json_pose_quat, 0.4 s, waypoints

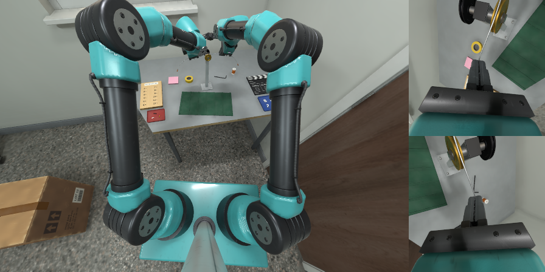R 845 -62 260, 46 26 -85, 86 10 50, 1. L 807 104 262, 52 -4 -85, -82 -28 -49, 1. Camera 35 3 723, 48 2 -88, 5 -100 0
{"right": {"position": [0.845, -0.062, 0.260], "rotation": [0.097, 0.618, 0.736, 0.259], "gripper": 0.001}, "left": {"position": [0.807, 0.104, 0.262], "rotation": [0.148, -0.767, 0.581, -0.228], "gripper": 0.001}}

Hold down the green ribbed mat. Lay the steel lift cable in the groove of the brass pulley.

{"right": {"position": [0.842, -0.062, 0.240], "rotation": [0.004, 0.632, 0.703, 0.326], "gripper": 0.002}, "left": {"position": [0.804, 0.104, 0.242], "rotation": [0.071, -0.773, 0.546, -0.316], "gripper": 0.002}}
